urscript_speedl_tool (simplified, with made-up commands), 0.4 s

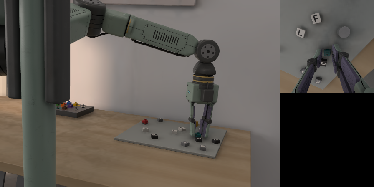R 198 273 937, 0 100 0, 97 0 23, 25. Base. Camera 1027, 1 18 98, 100 -6 0

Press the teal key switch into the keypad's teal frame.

speedl(in_tool([0.000, 0.000, 0.000, 0.00, 0.00, -0.02]), a=5)
rq_move(255)
set_base([0.000, 0.000, 0.000])
